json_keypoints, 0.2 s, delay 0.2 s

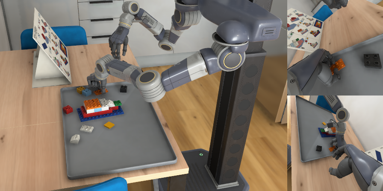R 382 -290 141, 0 0 -100, 70 71 0, 36, tips 15 21 124, 23 73 126, 6 72 126, -10 40 66, -21 39 60. L 504 -188 8, 0 0 -100, -28 96 0, 7, tips 18 -31 106, 18 -62 108, 7 -44 65, -10 -40 58, -21 -40 53. Base. Camera 664 1242 907, -21 -81 -54, -97 24 2
{"right": {"points": [382.0, -289.7, 261.1, 362.2, -309.8, 141.1, 402.0, -269.7, 141.1], "thumb": [15.2, 21.2, 124.5], "index": [23.2, 72.9, 125.6], "middle": [6.2, 72.4, 125.6], "ring": [-9.6, 40.1, 65.8], "little": [-21.3, 38.7, 59.7]}, "left": {"points": [504.2, -188.0, 127.6, 500.2, -175.1, 7.6, 508.0, -201.4, 7.6], "thumb": [17.9, -30.6, 106.4], "index": [17.9, -62.3, 107.7], "middle": [6.5, -43.8, 65.5], "ring": [-9.5, -40.4, 57.9], "little": [-21.3, -40.2, 52.6]}, "base": [0.0, 0.0, 0.000]}

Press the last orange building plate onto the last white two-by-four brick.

{"right": {"points": [382.2, -289.8, 261.0, 362.4, -309.9, 141.0, 402.1, -269.9, 141.0], "thumb": [15.1, 21.4, 124.5], "index": [23.5, 73.2, 125.9], "middle": [6.1, 72.3, 125.6], "ring": [-9.6, 40.1, 65.4], "little": [-21.2, 38.6, 59.5]}, "left": {"points": [504.4, -183.5, 153.2, 501.4, -173.7, 33.2, 507.5, -192.7, 33.2], "thumb": [17.8, -35.1, 104.0], "index": [18.8, -55.6, 105.0], "middle": [6.6, -44.3, 63.4], "ring": [-10.0, -41.2, 56.7], "little": [-21.5, -41.5, 50.9]}}
